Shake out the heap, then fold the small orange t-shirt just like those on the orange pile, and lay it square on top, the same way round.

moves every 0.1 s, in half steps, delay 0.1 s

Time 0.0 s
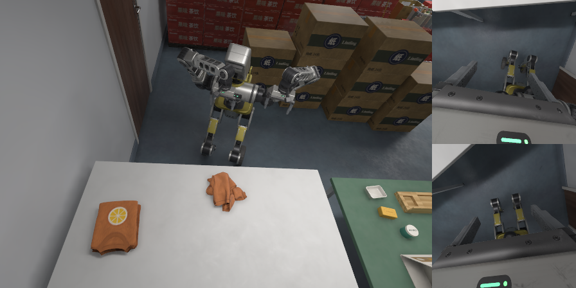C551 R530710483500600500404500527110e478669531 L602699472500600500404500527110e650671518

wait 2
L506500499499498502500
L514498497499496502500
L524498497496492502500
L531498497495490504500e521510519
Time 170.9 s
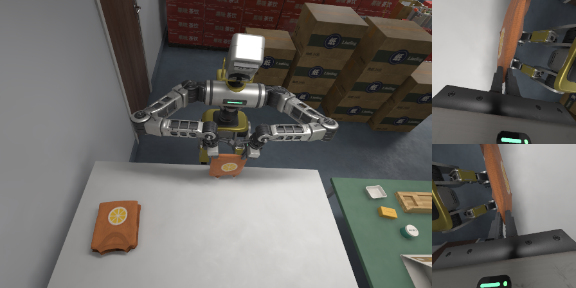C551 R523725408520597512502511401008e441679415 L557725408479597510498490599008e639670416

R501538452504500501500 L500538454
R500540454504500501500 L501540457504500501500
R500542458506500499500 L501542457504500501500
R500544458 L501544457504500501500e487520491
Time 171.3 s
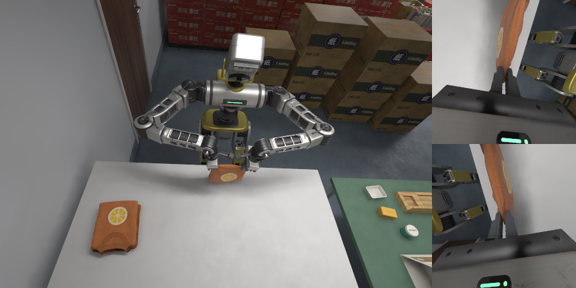C551 R523733398520597515502515401008e444683413 L557733398479597514498485599008e637676414

R500546458504500501500 L500546458504500501500e484520489
R500548458504500501500 L500548458504500501500e482520490
R501548460504500501500e520516489 L501548460503500499500e481524489
R500546461 L500544461503500499500
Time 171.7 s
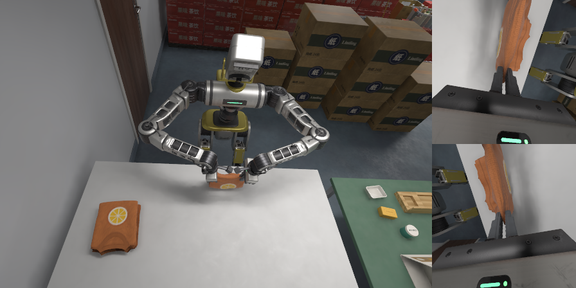C551 R523744389520596519503519402008e447689411 L557744389479596518498481598008e633681411

R500542461503500499500 L501544464504500501500
R499544463 L501544464
R501542464503502499500 L501542464503498499500
R501542464 L501542464
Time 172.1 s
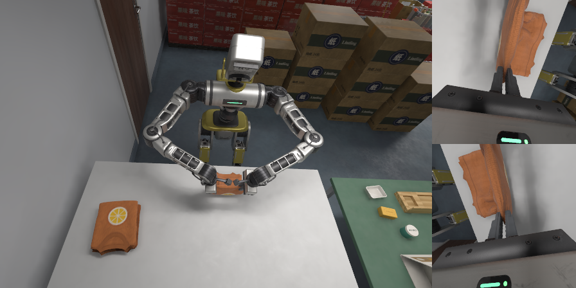C551 R524753381520596522502522402008e452692409 L557753381478596520498479598008e629687409

R501542464502500501500 L501542464503500499500
R501542467503500499500 L501542464
R500540468503500499500 L501540467503500499500
R499536470502500501500 L501536471
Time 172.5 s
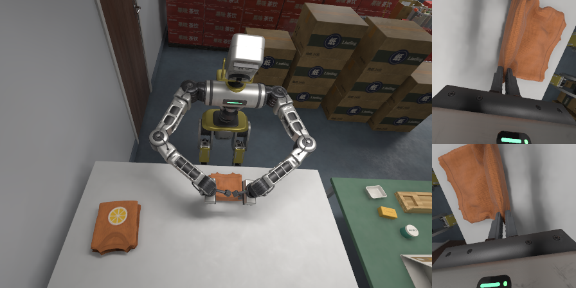C551 R524762373521595524502524403008e458697407 L558762373479595522498477597008e622692407

R501532474502500501500 L499530473503500499500
R500526478503500499500 L500524478
R500518486 L500518486502500501500
R500508493 L500510493
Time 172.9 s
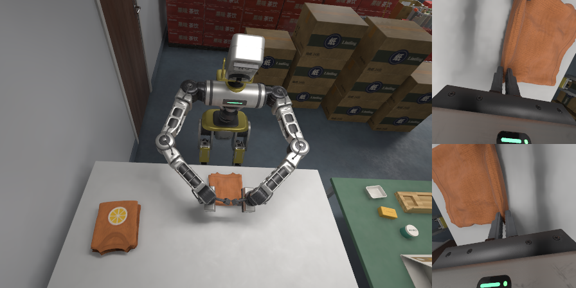C551 R524769368520594526502526403008e465701406 L557769368479595524498475597008e616697406

hold
L500500500
hold
R498500499502500501505 L502500501501500498510
L500500500
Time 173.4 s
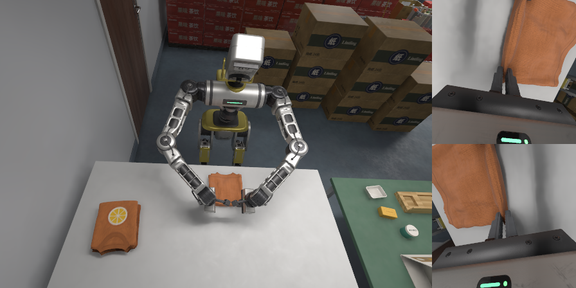C551 R524769367520594526502526403008e466701406 L557769367479595524498475597008e615698406

R501500498500500500511 L499502497500500500511
R501500498
R499500497500500500509 L501500498500500500509
R501500496
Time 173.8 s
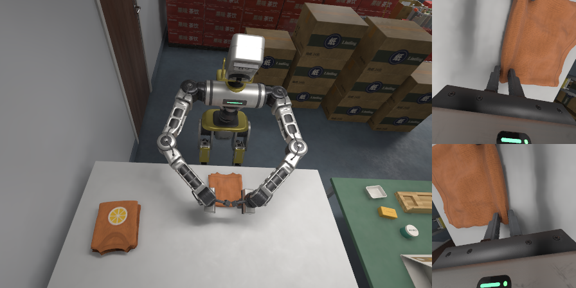C551 R524769367520594526502526404028e466701405 L558770367479595525498474597028e614698406

R501500496 L499500497
R500498493497500501500 L499498494497500501500
R499496487493500500503 L500496490496500499503e498490499
R500492483490500500500 L501492484493500500500e499486497
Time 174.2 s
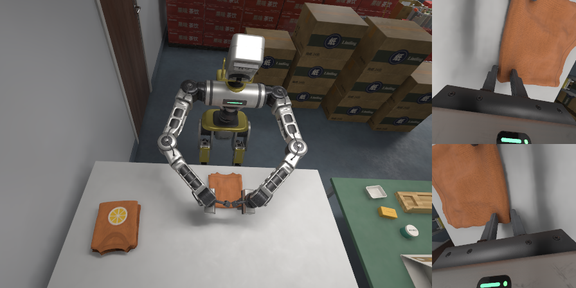C551 R524769366520595525502525403031e467701405 L557769366479595524498475597031e614698406

R501490481492500502500 L499490480491500499500
R500488483493500500500 L501488481491500499500
R501486488493500500500 L501486488493500500503
R500480500491500499500 L500480500492500502500
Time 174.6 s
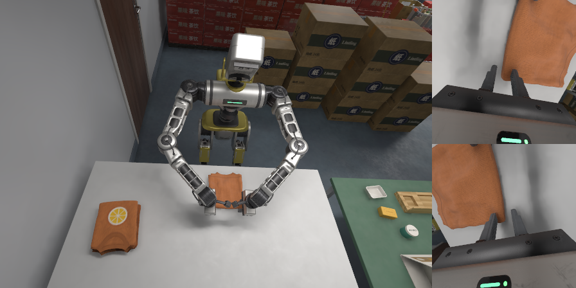C551 R524767362520596519502519402031e467699405 L558767362480596518498481598034e614695406

R500472510491500499504e471480504 L499472509492498502500
R499466519491502499500e464476507 L499466519492498502500
R499464529491502499500 L501464527492500502500
R499470533491500499500 L500470534489500502500
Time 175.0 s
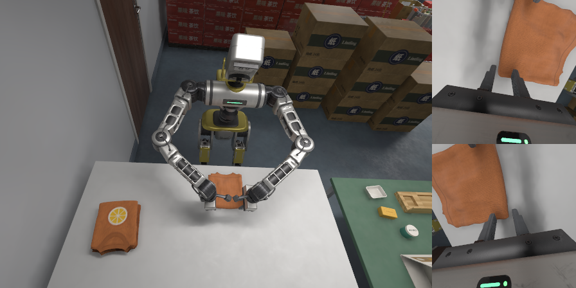C551 R524761365521597512501512401035e461696406 L558761365479597512497487599034e620692406

R501478537491500499500 L498478538489500502503
R500488542491500499500 L500488542490500500500
R499496548490500500503 L501496547491500499503e531482512
R500502556490500500500 L500500556491500499500
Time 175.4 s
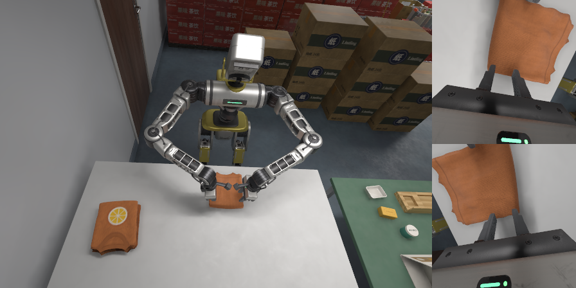C551 R524757373522598505501505400035e453693409 L558757374478598503497496600038e628688409

R500500563490498500500 L498500562490500498500
R499500565489500502500e470494518 L499500565488500499500
R499500565487500501500e473494518 L499500565488502499500
R501500559488500499500e477496516 L499500560488502499503
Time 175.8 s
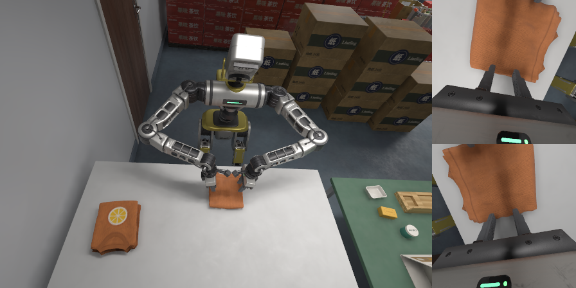C551 R524757386521598496502496400038e446693413 L557757387479598495497504600038e634685412

R500502553490500500503 L498502552491500499500
R499502543492500502500 L499504543491500499500
R500506539494500501500 L500506539493500500500
R499512536494500501500 L499510536493500500500
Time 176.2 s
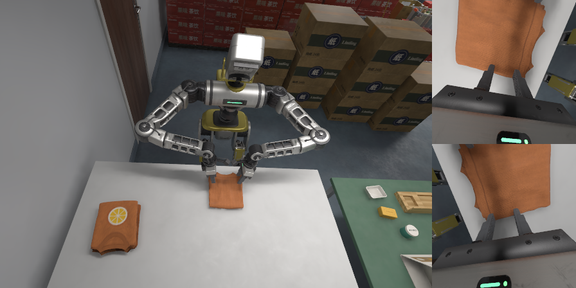C551 R523757397521597489502488401041e442693416 L557757398480597488498512599041e637685413

R499516533493500500500 L500514534494500498500
R498516530493500500500 L501518530496500499500
R499516526493500500500 L499518526494500501500
R501516520494498501500 L499516519493500500500
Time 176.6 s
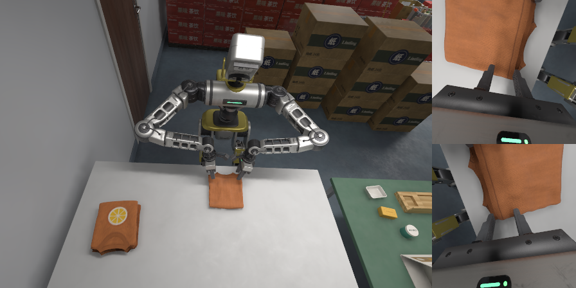C551 R523760404521596483501483402041e441695417 L557760405480597483498517599041e637687414

R500512514494498501500 L500510514493500500500
R500506507 L500506507
hold
hold
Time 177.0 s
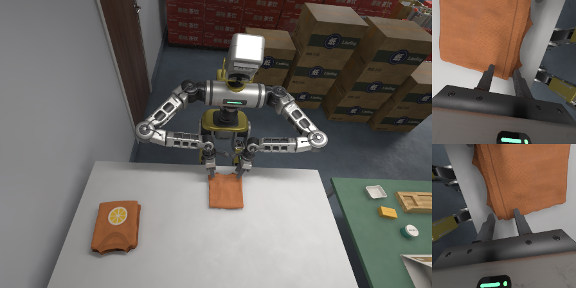C551 R523762407521596480502480402041e441698418 L557762407480596479498521598041e637690414

L500500500
R500502500498500499503
R500506500496500499500 L501506503496500499500
R502512501494502501500 L499512504494500498500
R502518501494502501500 L499518504494500498500
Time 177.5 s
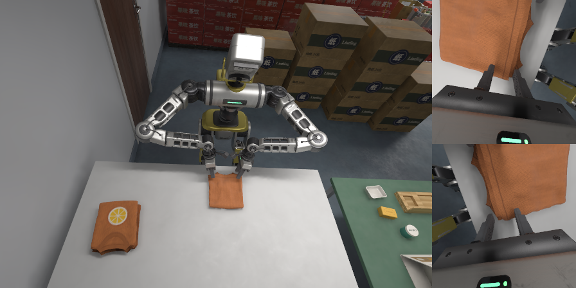C551 R523763407521596479502478402044e440698418 L557763407480596478498522598041e637690414

R502522501493500500500 L499520504493500500503
R500522500493500500500 L501520506493500500500
R500520500493500500503 L501518506494500498500
R500518500493500500500 L499516504494500498500
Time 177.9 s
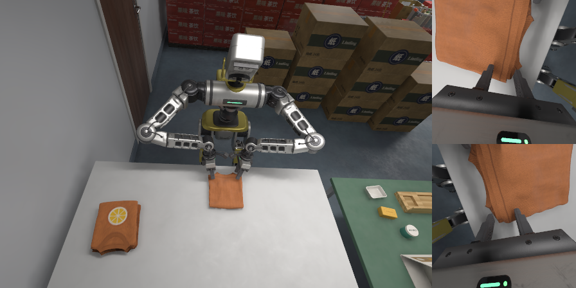C551 R523767407520594474502473404044e441701419 L557767408481594473498527596044e636694414

R502512501493500500500 L498512503493500500500
R502506501
R500502500
L500500500
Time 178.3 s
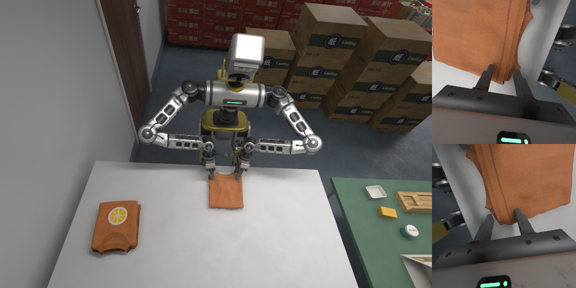C551 R524770407520593470502469405047e442704419 L556769409481593470498531595044e635697414

hold
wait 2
R499502497499500502494 L501502498498500499494
R499502497499500502489 L501504496498500499489
R501502496 L501504496
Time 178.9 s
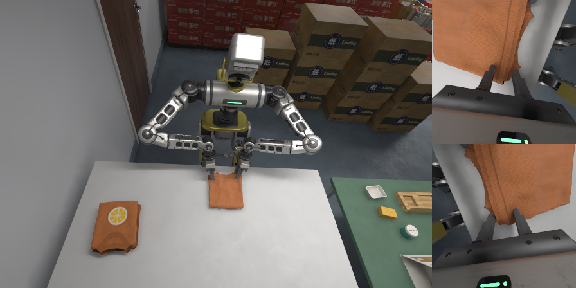C551 R523770407520593470502469405036e442704419 L557770409482593469498531595033e634697414

R501502496502500501493 L501502496500500500494
R502502494 L501502496
R500504493500500500495 L500504493500500500495
hold
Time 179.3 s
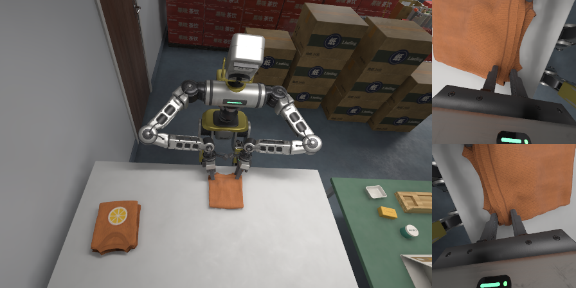C551 R524770406519593470502469405024e443704419 L557770408482593469498531595022e634697414

R499502494500502500494 L501502496500500500494
R499500494 L499500494
R500500493500500500493 L500500493500500500495
R500500493 L500500493
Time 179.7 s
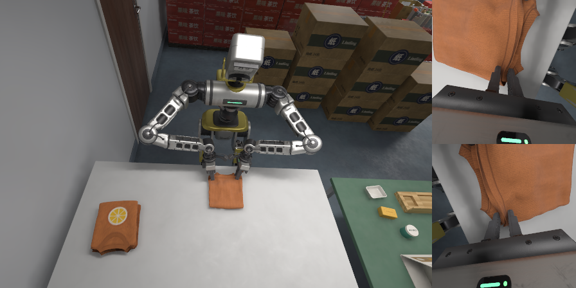C551 R523771404519593470501469405011e442704419 L557771407482593469498531595011e634697414

R500500493500500500497 L500502493500500500497
R500500493
L501500496500500500497
R499502497
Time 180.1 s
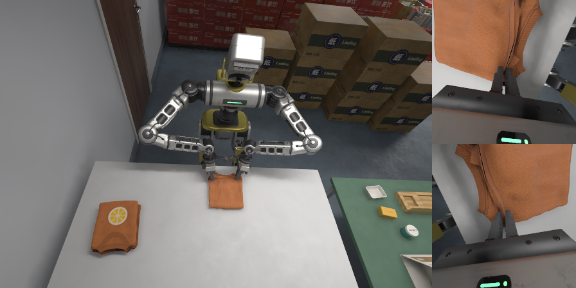C551 R523771403519593470501469405008e443704419 L557771406482593469498531595005e634697414

L501502498500500500503
hold
R500500500 L500502500501500498495
R501500498
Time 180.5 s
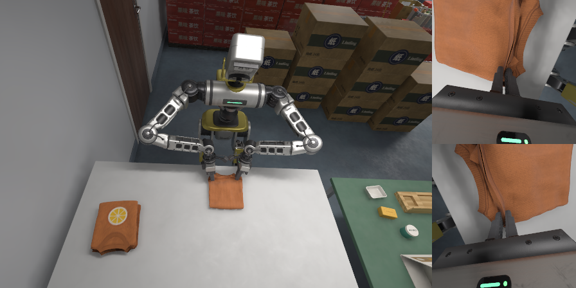C551 R523771403519593470501469405008e442704419 L557771405482593469498531595006e635697414

L499500497
Le499494497
hold
hold
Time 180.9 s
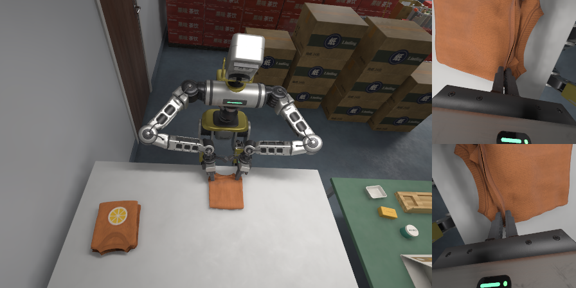C551 R524771403519593470501469405008e443704418 L557771405482593469499531595004e634696414

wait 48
L500500500
R500496500 L502498501
R500492500 L502494501
R500488500 L499490502
R499486502e501486496 L499486502
